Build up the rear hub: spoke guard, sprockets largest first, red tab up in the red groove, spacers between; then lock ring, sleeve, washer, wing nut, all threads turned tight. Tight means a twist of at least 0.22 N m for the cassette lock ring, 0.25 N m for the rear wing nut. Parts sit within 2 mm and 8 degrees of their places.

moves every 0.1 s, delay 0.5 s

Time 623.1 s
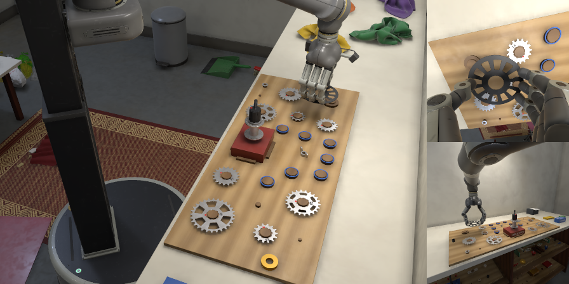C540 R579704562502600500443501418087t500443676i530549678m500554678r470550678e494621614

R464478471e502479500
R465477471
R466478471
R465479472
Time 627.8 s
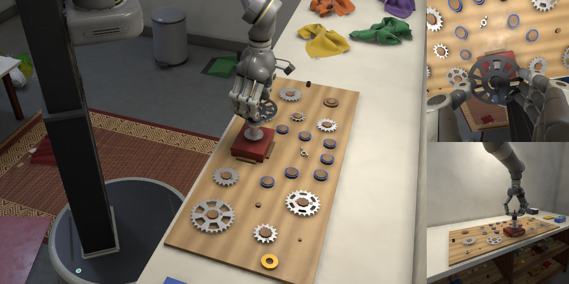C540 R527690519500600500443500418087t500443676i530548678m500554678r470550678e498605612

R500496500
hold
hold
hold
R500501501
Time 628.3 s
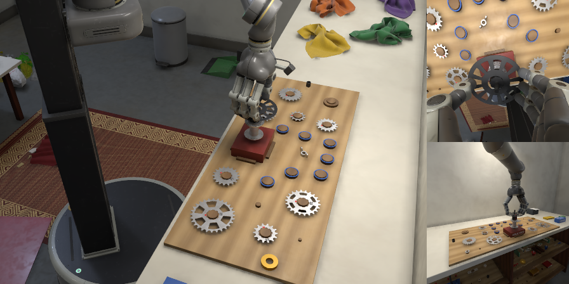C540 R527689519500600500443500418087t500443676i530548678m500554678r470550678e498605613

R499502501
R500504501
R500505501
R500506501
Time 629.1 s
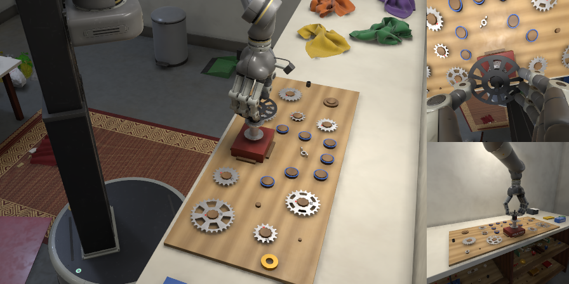C540 R527689519500600500443500418087t500443676i530548678m500554678r470550678e498605613

R500506501500500500500
hold
R500505500
R500501500
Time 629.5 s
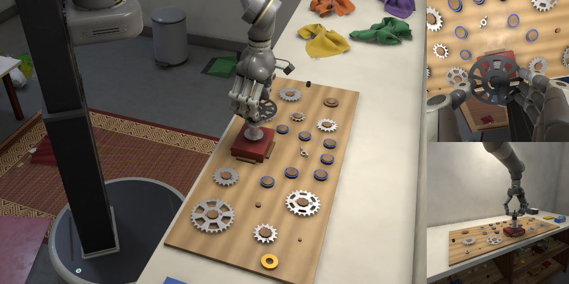C540 R527690519500600500443500418087t500443676i530548678m500553678r470550678e498605613

R500496500
hold
R500498501
hold
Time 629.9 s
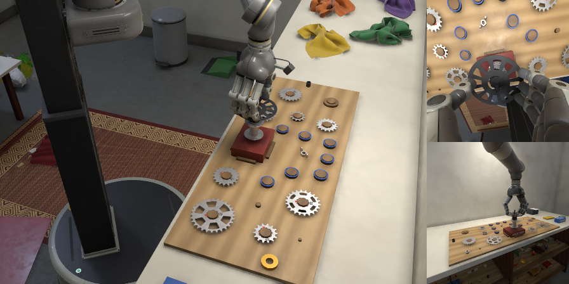C540 R527690519500600499443499418087t500443676i530548678m500553678r470550678e497605613

hold
R501501500
R502502500
hold
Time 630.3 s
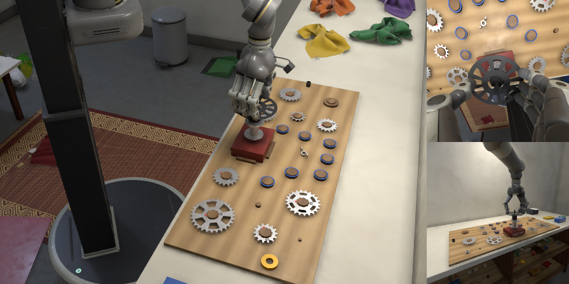C540 R526688519500600500442500418087t500443676i530548678m500553678r470550678e498604613

R501503500
R500504500
R500505500
R500506500
R500506500
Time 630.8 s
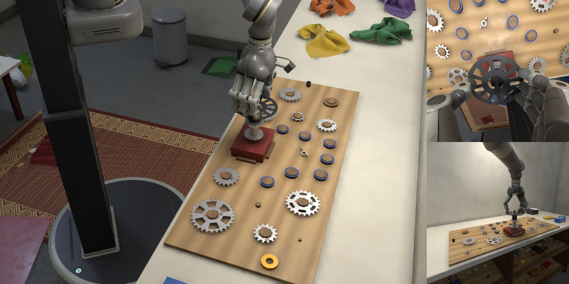C540 R527688519500600500443500418087t500443676i530548678m500553678r470550678e498604613

hold
R500506501
hold
hold
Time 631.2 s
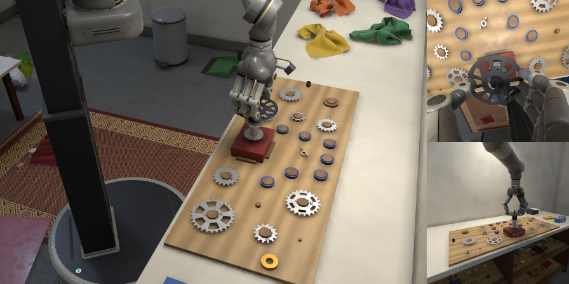C540 R527690519500600500442500418087t500443676i530548678m500553678r470550678e498605612

R500501500
R500496500
Re500498500
R499498501
hold
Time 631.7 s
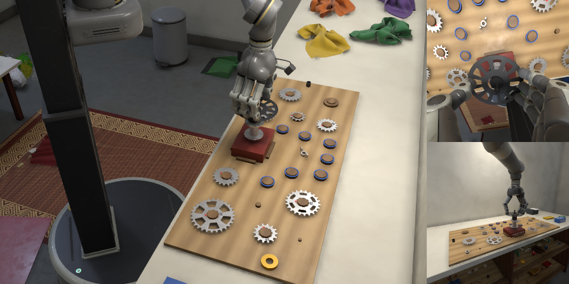C540 R527690519500600499442499418087t500443676i530548678m500553678r470550678e498605613

hold
R500502500
R499502499
R499502500
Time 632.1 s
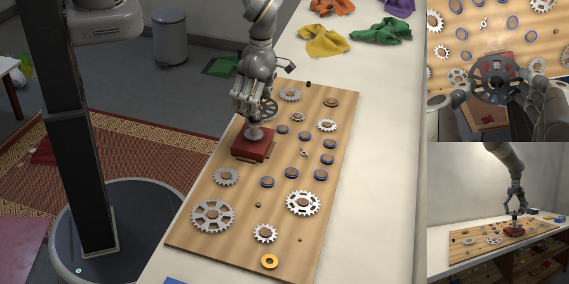C540 R527688519500600499442500418087t500443676i530548678m500553678r470550678e498605613

R500503500
R500504500
R500504501
R500505501
R500506500
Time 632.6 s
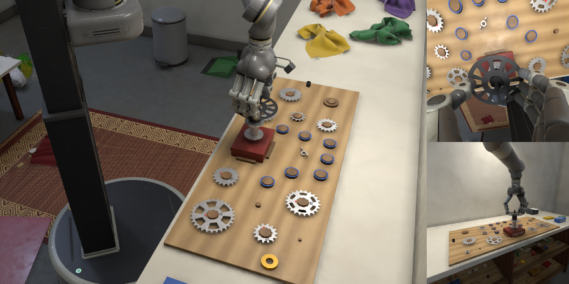C540 R527688519500600500442500418087t500443676i530548678m500553678r470550678e498604613

R500506500
hold
hold
hold
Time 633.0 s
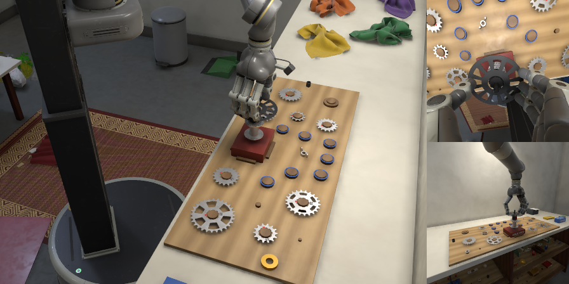C540 R527690519500600500442500418087t500443676i530548678m500553678r470550678e498605612

R501508501
R501516501
R501518500
R501516500
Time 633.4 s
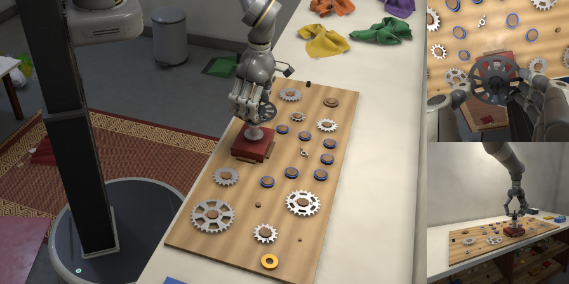C540 R526691519500600500443500418087t500443676i530548678m500554678r470550678e498606612

R501512501500499500500e499510500
R501508501
hold
R501502500
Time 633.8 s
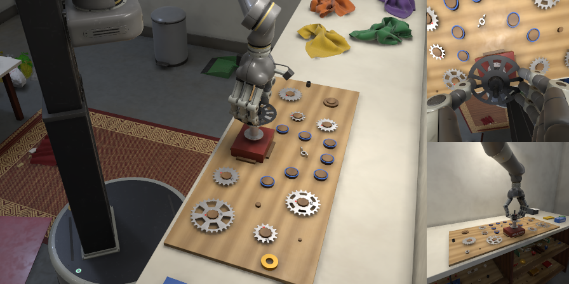C540 R526695519500600500443500418087t500443676i530548678m500554678r470550678e498609612

hold
hold
hold
R501501501t500510500i500497500m500495500r500496500
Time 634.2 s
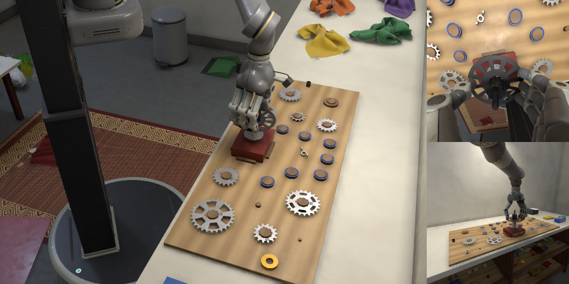C540 R526699519500600500443500418087t500443676i530548678m500554678r470550678e498612612

R501499501t500502500i500505500m500501500r500503500
R501497500t500496500i500510500m500504500r500508500
R500494500t500495500i500510500m500505500r500509500
R499490500t500494500i500508500
R499478499500496500500t500497500i500503500r500503500
R498466495500492500500m500501500
R495462488500490500500e506465490
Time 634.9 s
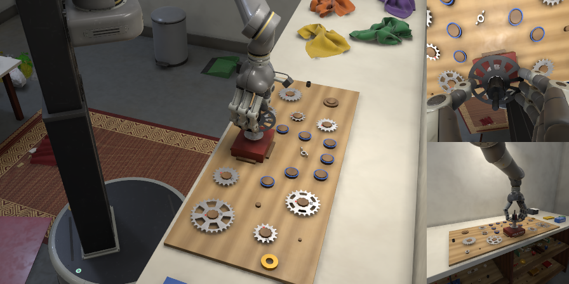C540 R527699519500600500443500418088t500444676i530550678m500555678r470551678e498612612

R491464480500490500500e508468485
R487474471500490501500e512473477
R484484463500490501500e516477467
R482496457500491501500e518485461
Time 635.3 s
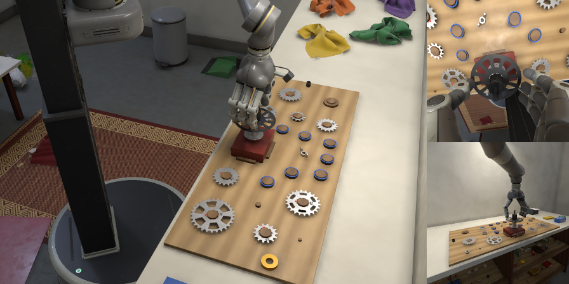C540 R526691518500600500447500415096t500439676i530559678m500559678r470559678e499603612

R480504453500491500500e519493454
R479508452500490500500
R478509452500490500500
R479509452499491500500
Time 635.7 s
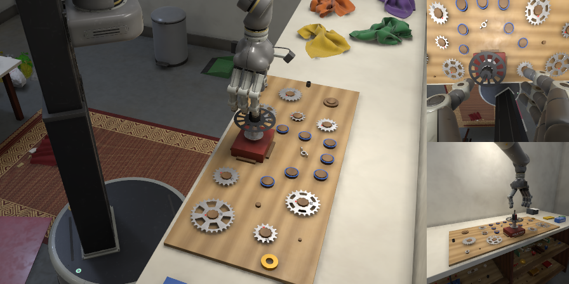C540 R522677508500600500461500408096t500439676i530559678m500559678r470559678e504591602

R479510452499491500500e509501450
R479512453499490500500e507506452
R479516455499490500500
R482525460499491500500
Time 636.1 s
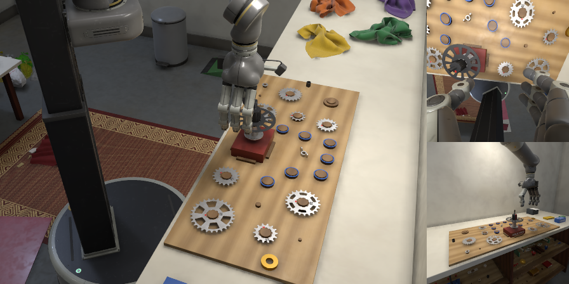C540 R513678487500600501475501403096t500439676i530559678m500559678r470559678e511587580

R485535466499491500500
R489543475499490500500e500528470
R492547484499490500500
R496549493498491500500
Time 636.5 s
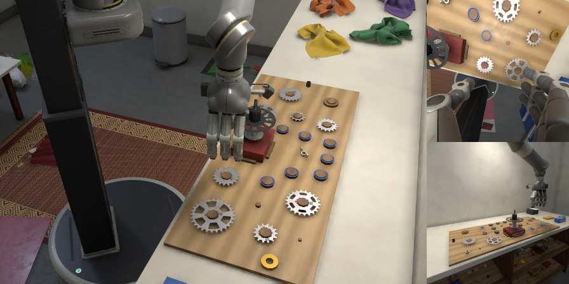C540 R503683465500600501490501400096t500439676i530559678m500559678r470559678e514589557

R499546501498491499500e497532485
R501538504498493499500e497528488
R501529501498497500500
R500516501499499500500
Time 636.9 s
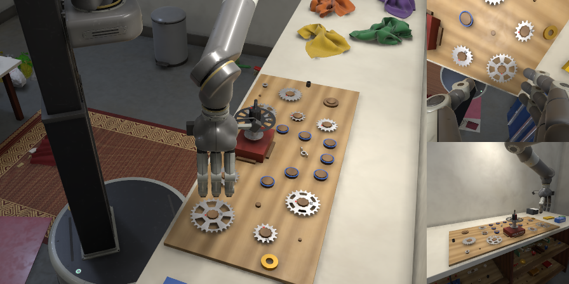C540 R496699450500600502506502400096t500439676i530559678m500559678r470559678e514599542

R501505501
hold
hold
hold
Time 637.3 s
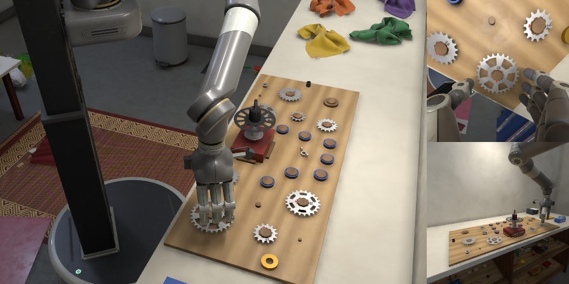C540 R495718448500600501517501401096t500439676i530559678m500559678r470559678e514610539

hold
R501501501
R501501502
hold
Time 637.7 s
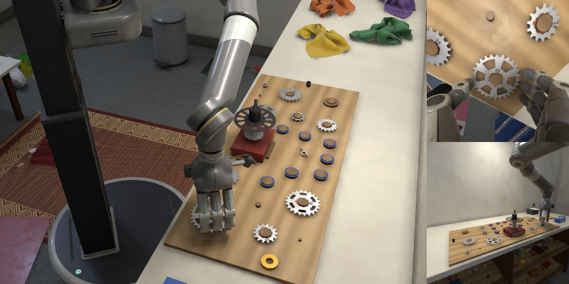C540 R495720448500600500518500402096t500439676i530559678m500559678r470559678e514611539

hold
hold
R501506501t500501500m500499500
R501511501t500504500i500498500m500498500r500498500
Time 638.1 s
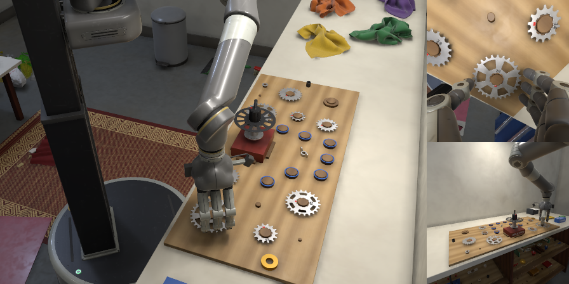C540 R495720448500600500518500402096t500439676i530559678m500559678r470559678e514611539

R501511501t500501500
R501508501t500503500
Rt500505500i500497500m500497500r500497500
Rt500507500i500497500m500496500r500497500
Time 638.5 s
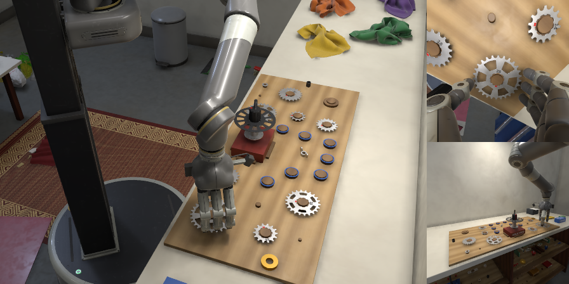C540 R496720448500600500518500402096t500439676i530559678m500559678r470559678e514611539

Rr500497500
Rt500503500
Rt500504500i500497500m500495500r500496500
R500503501t500509499i500494500m500492500r500494500
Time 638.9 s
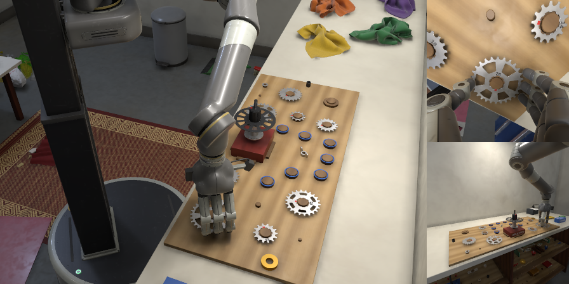C540 R496724448500600500518500402093t500441676i530557678m500557678r470557678e513613539

Rt500516499i500491500m500489500r500491500
hold
R501503501
hold
hold
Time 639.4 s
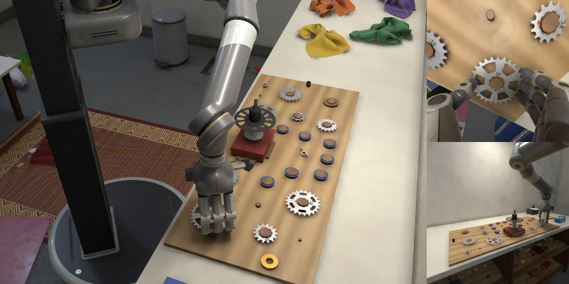C540 R496724448500600500518500402086t500446676i530554678m500555677r470553678e513613539

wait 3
R501502501
R501501501
R501499501
R501496501
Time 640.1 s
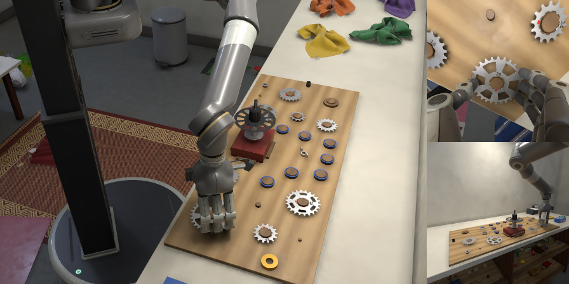C540 R496724448500600500518500402084t500447676i530550678m500555678r470549678e513613539

R500491502
R502481505500503500500
R505473510500505500500e502486506
R509467519500506501500
R513466529500506501500
R516468535500506500500
R517472539500506500500
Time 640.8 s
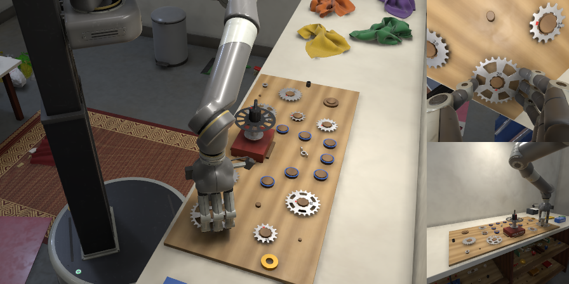C540 R496720448500600500517500401084t500448676i530550678m500555678r470550678e514609540

R518475542501506501500e498483534
R519476543501506501500e496485535
R520477543501506500500e495487535
R520477542501506500500e493486533
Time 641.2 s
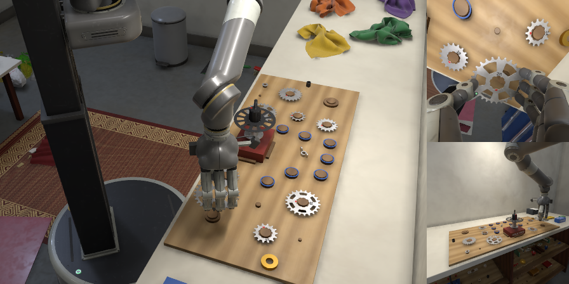C540 R500706458500600499508499400084t500448676i530550678m500555678r470550678e515600554

R519479542501506501500
R518478541501506501500
R518477540501506500500
R518478538501506500500
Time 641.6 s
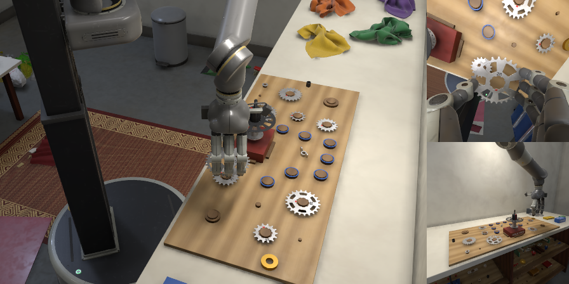C540 R508694476500600499498499400084t500448676i530550678m500555678r470550678e513593575

R518481537501506500500e482493536
R518486540501506500500
R516495537500506501500
R513505529500506501500
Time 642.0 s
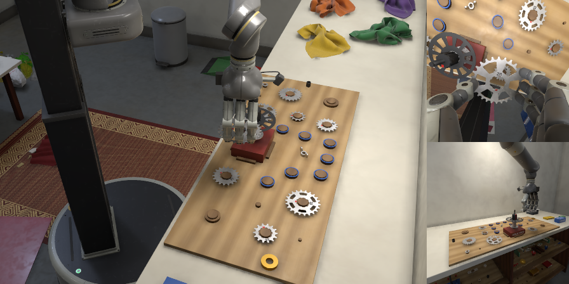C540 R516683495500600499488499401084t500448676i530550678m500555678r470550678e507587592

R509517519501506500500
R506525511501505499500
R502526505500503500500e501522503
R500522503500501500500
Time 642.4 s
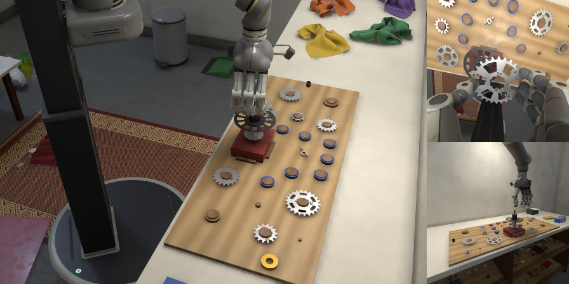C540 R524675512500600500479500402084t500448676i530550678m500555678r470550678e499586607

R500513501
hold
R500501500
hold
